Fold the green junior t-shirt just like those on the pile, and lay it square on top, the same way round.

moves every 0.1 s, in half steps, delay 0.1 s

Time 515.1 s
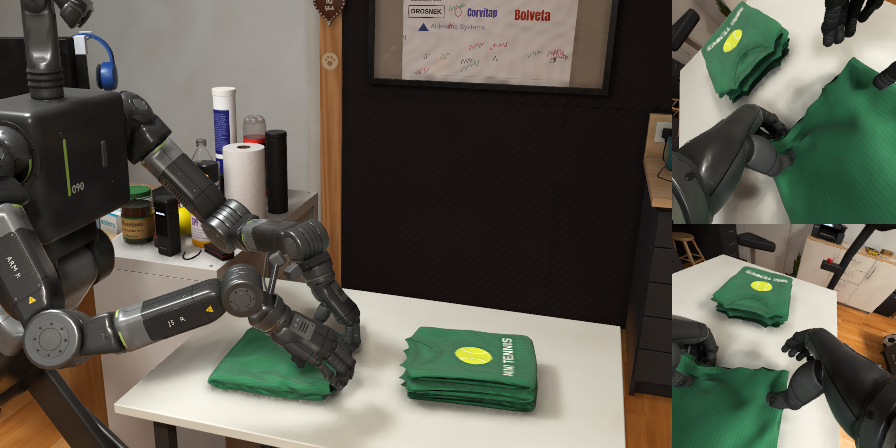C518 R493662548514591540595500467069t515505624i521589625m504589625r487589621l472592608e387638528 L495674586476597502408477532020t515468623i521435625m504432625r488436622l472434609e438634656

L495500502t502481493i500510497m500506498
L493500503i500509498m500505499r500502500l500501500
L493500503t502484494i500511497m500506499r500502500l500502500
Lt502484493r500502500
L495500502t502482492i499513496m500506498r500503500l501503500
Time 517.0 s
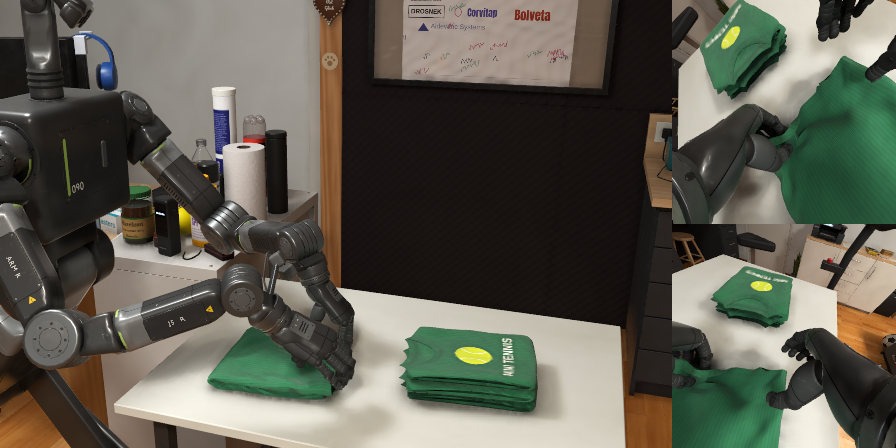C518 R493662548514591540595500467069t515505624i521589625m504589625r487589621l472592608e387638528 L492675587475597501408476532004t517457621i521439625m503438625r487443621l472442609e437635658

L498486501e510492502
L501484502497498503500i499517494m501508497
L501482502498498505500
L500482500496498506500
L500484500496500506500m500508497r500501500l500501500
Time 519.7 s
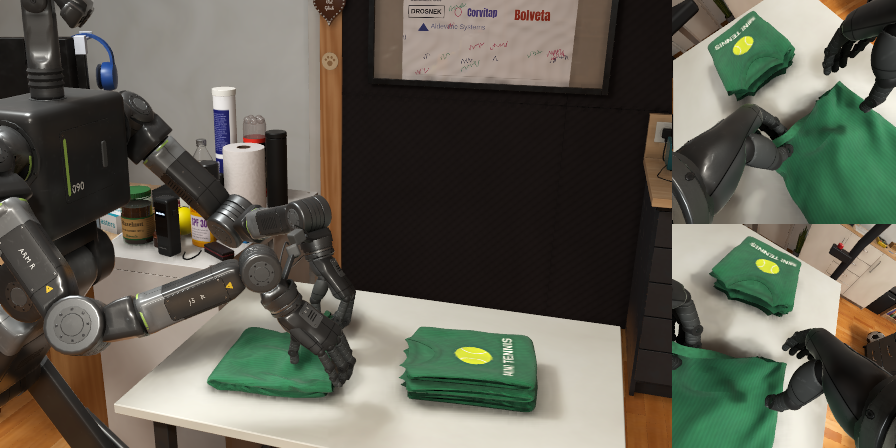C518 R491663550496597525594512468078t515500624i522593625m504593625r487594622l472595607e395633530 L491662587467593488409472532003t517458623i521440626m504441626r487447622l472446609e440632662

R497496503492498508500l500501500 L498488501
R498496505492500508500m500501500 L496490502496500500500
hold
hold
hold
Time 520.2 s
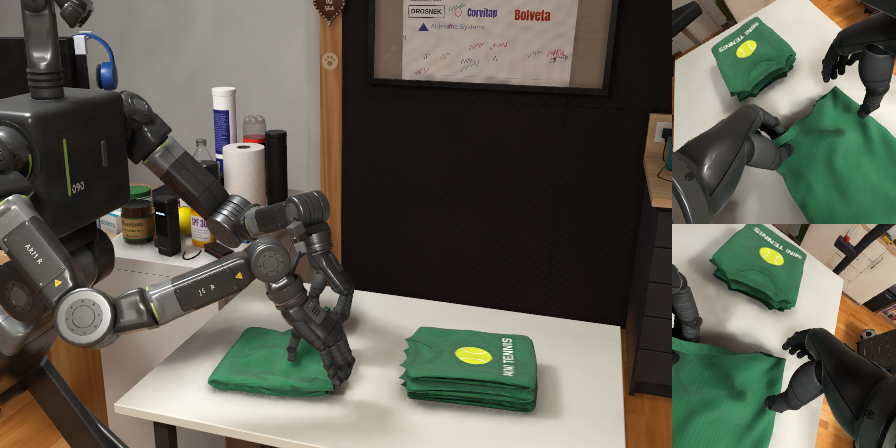C518 R490663551488598519593517467081t515499624i522595625m504595625r487595622l472596607e398631531 L490660587467593484409473532003t517458623i521440626m504441626r487447622l472446609e439633663

hold
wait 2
R503498503499498503500 L498498501498498501500
R508500508498498505500t500501500i499500500m500499500r500499500 L498498501496498502500
R511500510499500507500 L498498501495498502500
R509502511499500507500i500499500m500498500l501499500 L499496503495498502500
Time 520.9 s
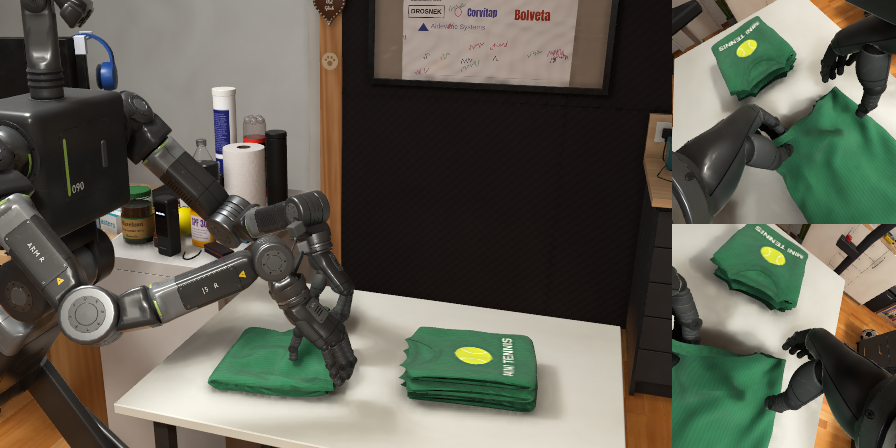C518 R491663552486597518593519468081t515499624i521595625m504595625r487595622l472596607e400630532 L490660587466593483409473532003t517458623i521440626m504441626r487447622l472446609e439633663

R511502510500498509500t500501500r500499500 L499496503494498501500
R511504510498498510500t500502500i500498500r500498500l500499501 L501498502492498501500
R509504511498498510500m500499500l500498501 L498498501493498503500
R506506508498500510500l500499501 L498498501493498503500
R502508505499500507500 L498498501
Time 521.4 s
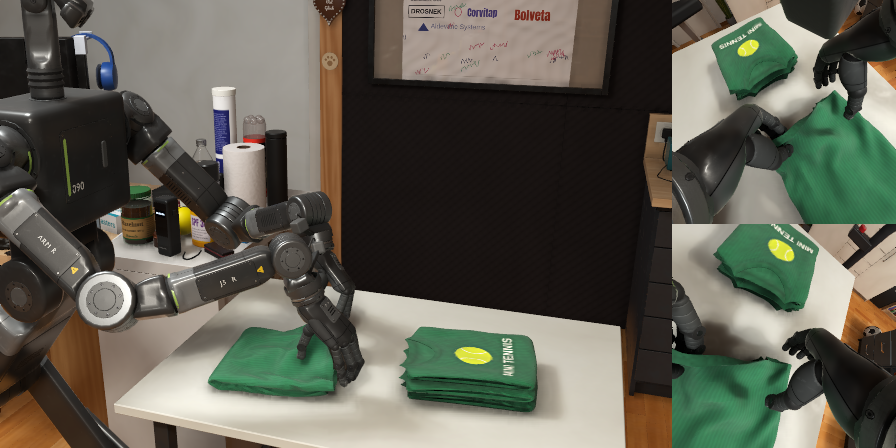C518 R494664554478596516591526469077t515501624i521593625m504593625r487593621l472594607e406625536 L491660587465591477409473532003t517458623i521440626m504441626r487447622l472446609e438634664

R500512504
R499514503
R497516503
R496516502
R496518502
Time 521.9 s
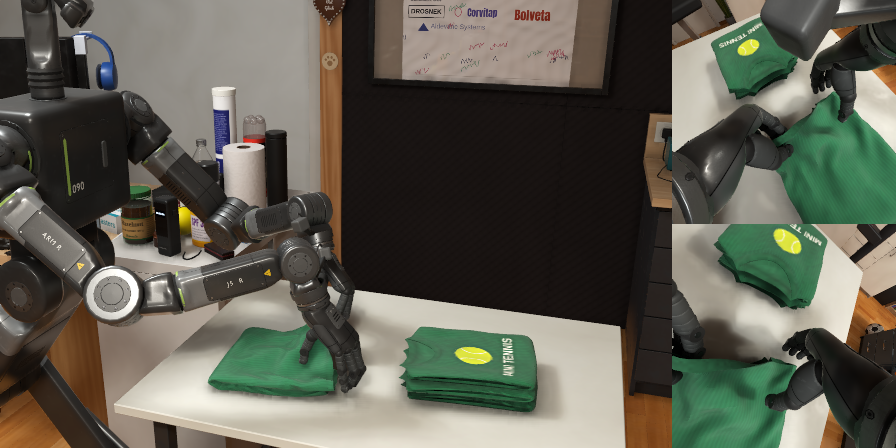C518 R494668556475595516590529469076t515501624i521593625m504593625r487593622l472594607e407625538 L491660587464590475409473532003t517458623i521440626m504441626r487447622l472446609e437635664

R498518501
R496514502t500502500i500497500m500497500r500498500l500498501
R495508502t500506501i500496501m500498501
R494502501t500503500m500498500r500498500l500497501
R494500501t500503500i500498500r500497500
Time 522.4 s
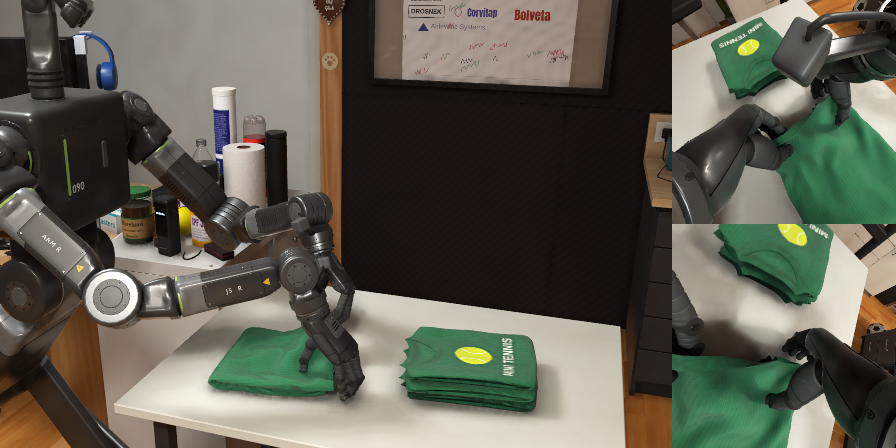C518 R494672556475596516590529469070t515505625i521590625m504591625r487591621l472592608e406626539 L491660587464590475409473532003t517458623i521440626m504441626r487447622l472446609e437635664

R492502501t500506500i500496500m500498500r500495500l500497501
R492500501t501515500i500491500m500495500
R492502501t501518499i500490500m500494500r500494500l500494500
R493500503t501519497i500488499m500492499r500493500l500492500
R495500502t499494500i500501500m500498501r500498500l500499500
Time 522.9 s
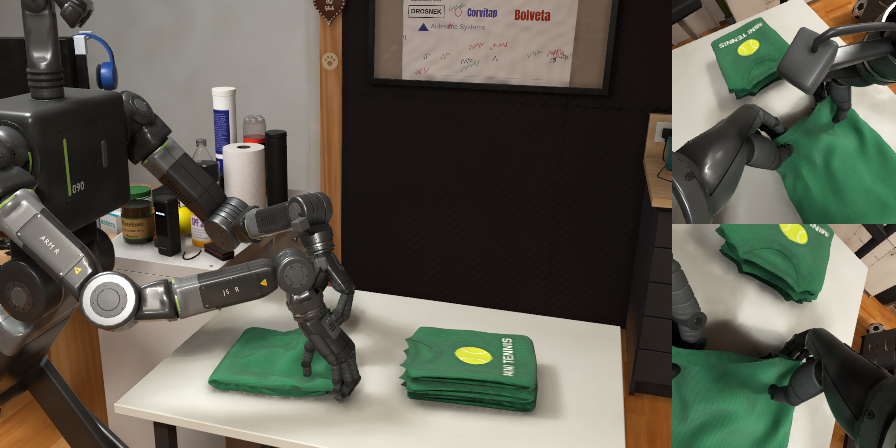C518 R493673556475596516590529469049t516519624i521580626m504586625r487585621l473587610e405627539 L491660587464590475409473532003t517458623i521440626m504441626r487447622l472446609e437635664

R494498501i500504500m500498501r500499500l499500500
R494498501t499490501i500503500m500497500r500498500l500498500
R492500501m500496500l500497500
R495500502t500502500i500497500
R495500502t500504500i500498500m499500500r500494500l500495500
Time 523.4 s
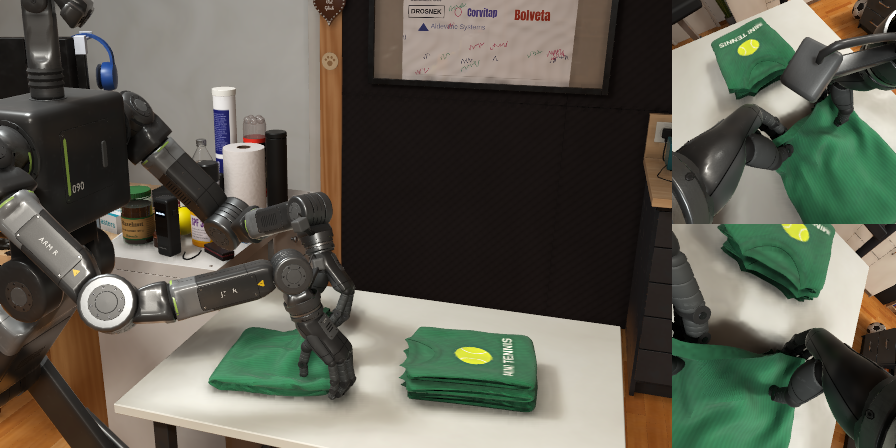C518 R491673557475595516590529469050t515515624i521579625m504579625r487580622l472582609e404628538 L491660587464590475409473532003t517458623i521440626m504441626r487447622l472446609e437635664

R493500503t501512499i500495500m500498500l500494500
R492500501t501520496i500490499m500495499r500495500
R494500501t502527493i500485498m500492499r500497500l500497500
R494500501i500488498m500492499r500495500l500495500
R494498501t501509498m500493499r500494500l500493500
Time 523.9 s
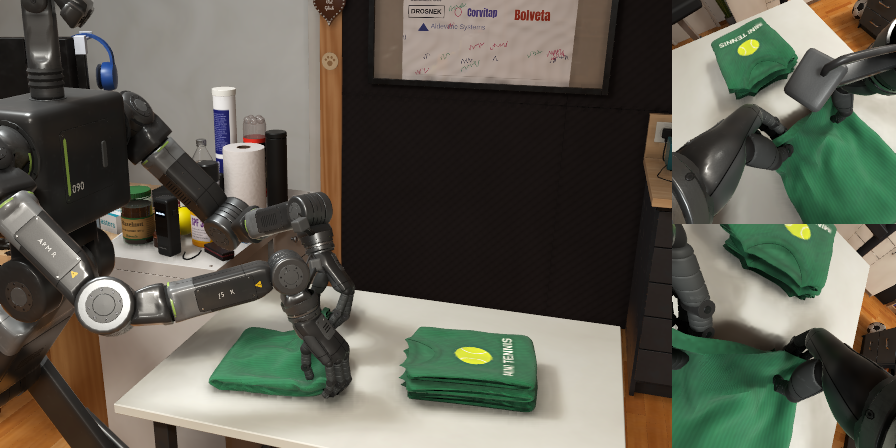C518 R490674557475595516590529469014t516539620i521565624m504572624r487573622l472575609e403629538 L491660587464590475409473532003t517458623i521440626m504441626r487447622l472446609e437635664

R494498501t500499502m500495500r500493500l500493500
R495498502t499495503i500499501r500494500l500494500
R495500502t499493503i500500501m500499501r500495500
Rt499494502r500496500l500497500
Rm500499501r500497500l500497500
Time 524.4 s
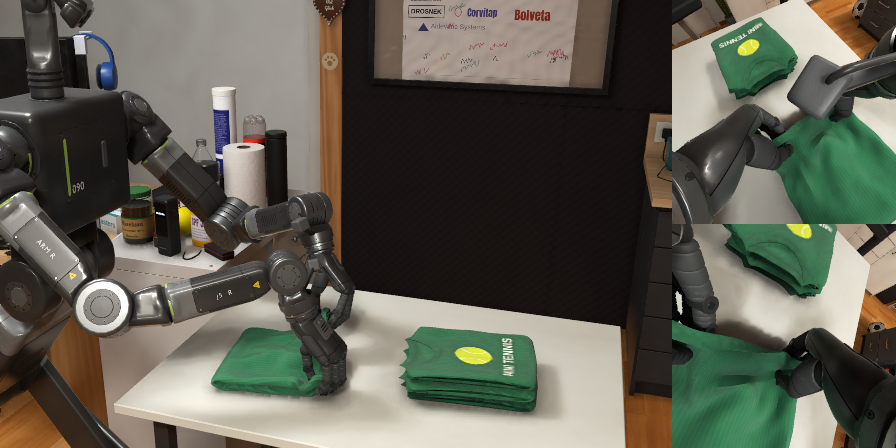C518 R489674557475595516590529469013t516537622i521563625m504566624r487564622l472566609e403630538 L491660587464590475409473532003t517458623i521440626m504441626r487447622l472446609e437635664

Rt500496501r500498500
Ri500501500
Rt500497501r500499500
hold
Rt500498501
Rm500501500
hold
Rt500499500l501499500
Ri500500501
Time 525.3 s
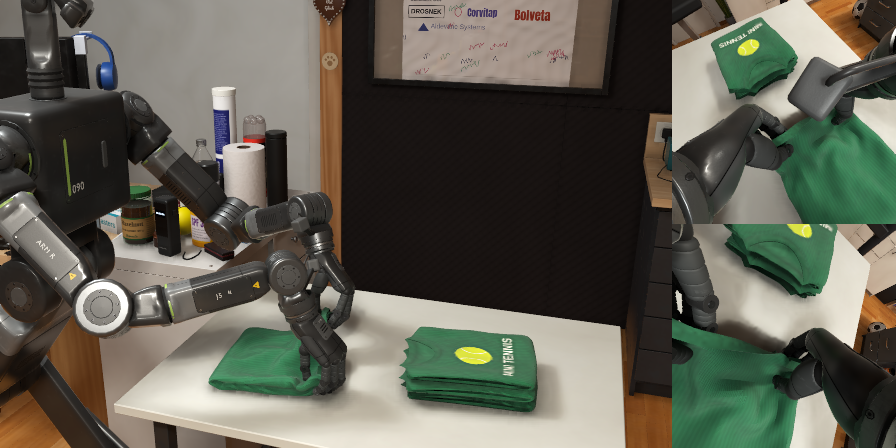C518 R489674557475595516590529469020t515531624i521564625m504566625r487561622l472563609e403630538 L491660587464590475409473532003t517458623i521440626m504441626r487447622l472446609e437635664

hold
hold
Rm500499500r500499500
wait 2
Rr500501500l500501500
R494500501r500503500l500502500
R492500501t500499500m500499500r500504500l500504500
R492500501i500498499r500502500l500502500
R495500502t500502500r500497500l500497500
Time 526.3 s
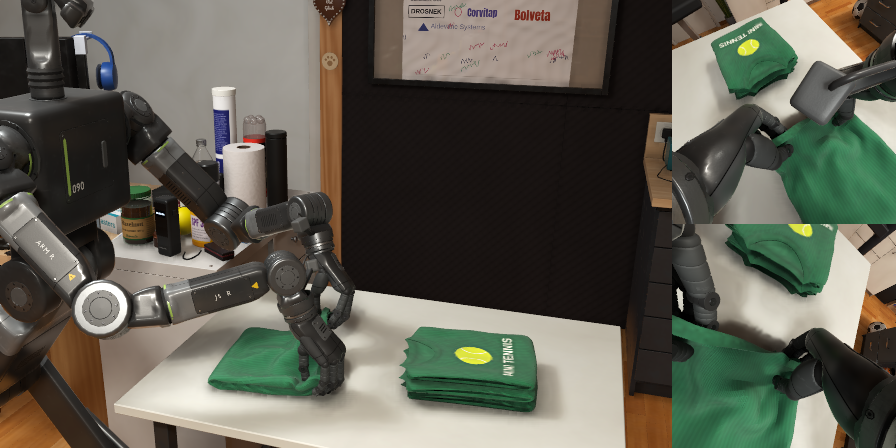C518 R488674558475595516590529469019t515530624i521565626m504565625r487563622l473564609e402630538 L491660587464590475409473532003t517458623i521440626m504441626r487447622l472446609e437635664

R492500501t500507499i500495499m500499500r500496500
R492500501t501514496i500493498m500497499
R492500501t502520493i500489497m500495498r500498500l500498500
R495498502t502520492i499489497m500494498r500498500e499498494
R495500502t502518492i499489496m500495498r500498500l500498500
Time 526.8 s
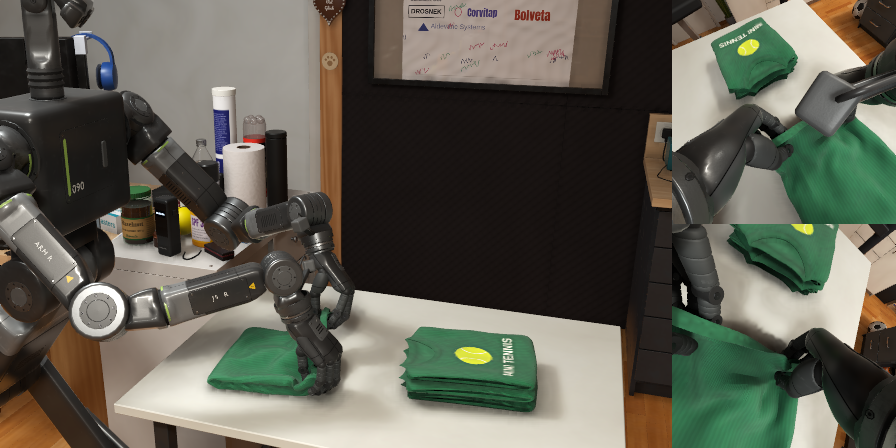C518 R487675558475595516590529469007t515539622i521559624m504562624r487560622l473561609e401631538 L491660587464590475409473532003t517458623i521440626m504441626r487447622l472446609e437635664

R494500501t503520491i499487495m500495498r500498500
R492502501t503520491i500486495m500495498r500498500l500498500
R492502501t503521490m501494498
R492502501i499485494r500498500
R492502501t503521490m500493498l500499500
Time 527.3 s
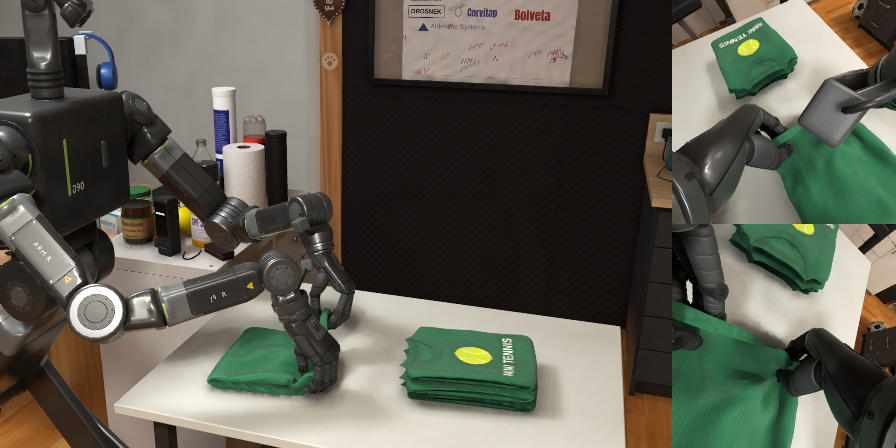C518 R486674559475596516590529469003t516542621i522559625m504560624r487557622l473558609e400632536 L491660587464590475409473532003t517458623i521440626m504441626r487447622l472446609e437635664

R490502502i499484494m500493498r500498499
Rl500499500
Rt503522490i499483494l500499500
Rm500493497r500498500
Rl500499500
Rt503523489m500492497
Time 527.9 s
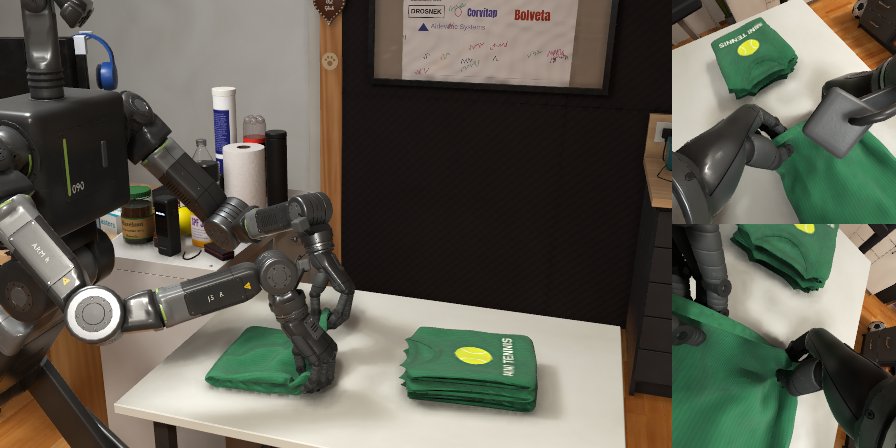C518 R485674559475596516590529469003t515542622i520559625m504559624r487555622l473557609e399632536 L491660587464590475409473532003t517458623i521440626m504441626r487447622l472446609e437635664

Ri500482493l500499500
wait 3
R495500498502500499500m501492497r500498500
R495494498505502498500
R494490496507502497500
R496488495507502497500t503524489l500499500
R496484495507502497500 L497496499502500499500
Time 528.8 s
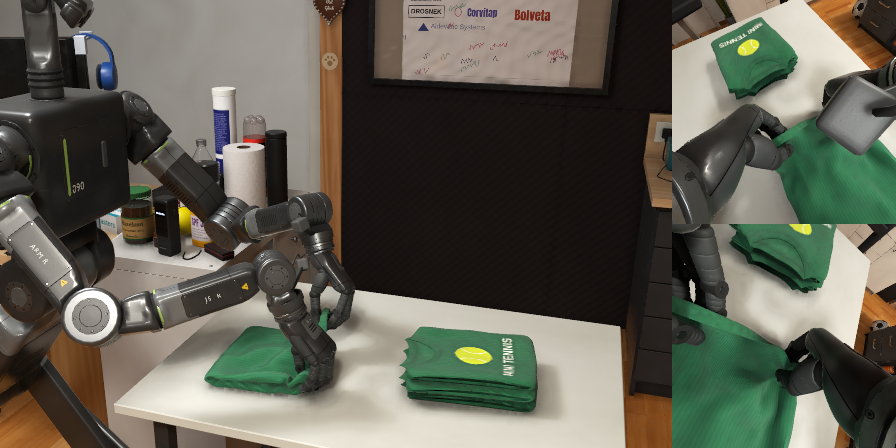C518 R484674559477595519591529469003t515541622i521559625m504559625r487554622l472556609e398633535 L491660587464590475409473532003t517458623i521440626m504441626r487447622l472446609e437635664

R496480495509504496500i499482493
R495478493509504496500
R495478493509502496500t503525488m501491496 L498496501
R493476494508502494500e491500484 L498494501502500499500
R493474494507502495500i500481492e492496477 L498494501503502497500
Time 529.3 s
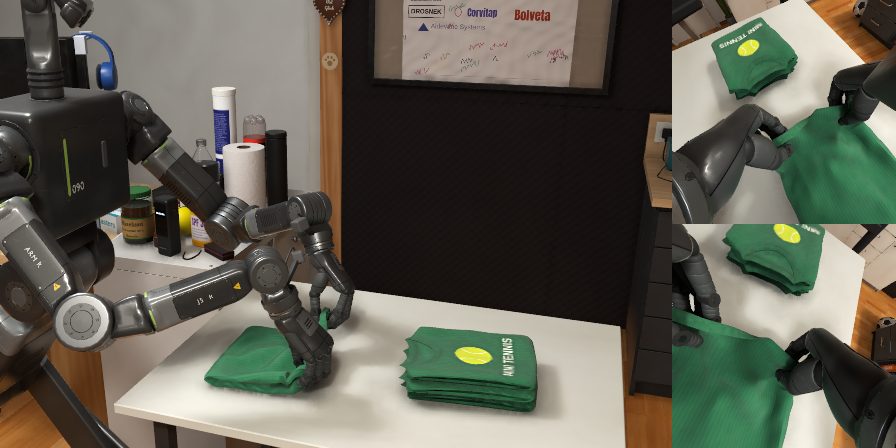C518 R484669557481594528591528469002t515542622i520559626m504559625r487554622l472555609e395634532 L491659587464590476409473531003t517458623i521440626m504441626r487447622l472446609e438634664

R491472495505502496500 L496494500503502497500
R492470497505502496500 L496492500505502496500
R490472498 L496490502
R490472498504500498500l500499500 L496490500503500497500
R490474498503500497500 L496490502503500497500
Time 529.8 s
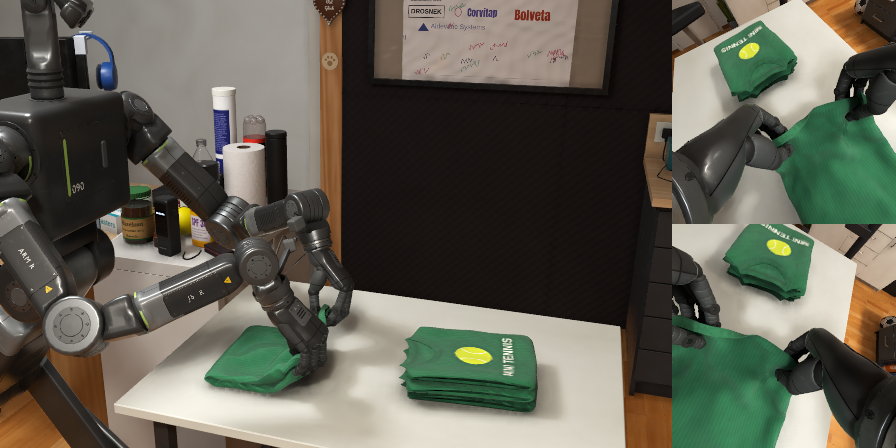C518 R482662556485594532591526468002t516542623i522559626m505559625r487553622l472555609e394633529 L490658587467592479409474532003t517458623i521440626m504441626r487447622l472446609e438634664

R492476497 L496490500503502497500
R493478499501500497500 L495492502503502497500
R493478499 L495492502
R493486499502500499500 L496494502
hold
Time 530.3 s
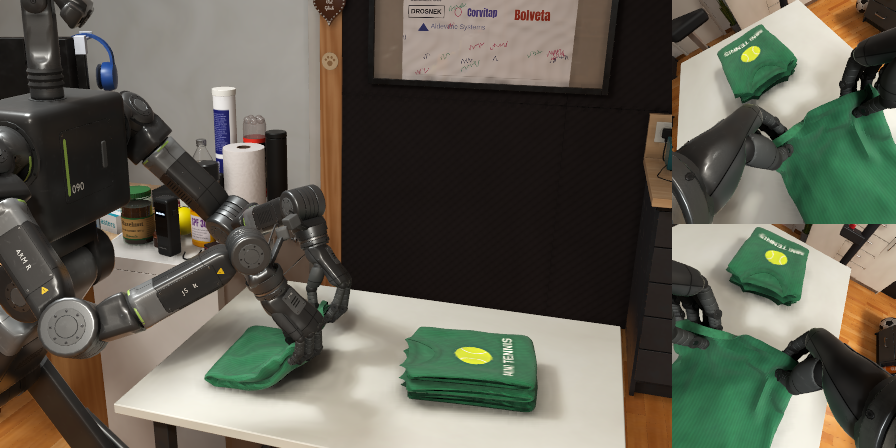C518 R480656556487594533592524468002t516542623i522559626m505559625r487553622l472554609e393633527 L489656587469593481408476532003t517458623i521440626m504441626r487447622l472446609e439634664

hold
hold
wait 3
R496492502498500496500 L496492502500500496500
R495486502497500493500 L495486502499500492500
R490482502498500490500 L493482503498500490500
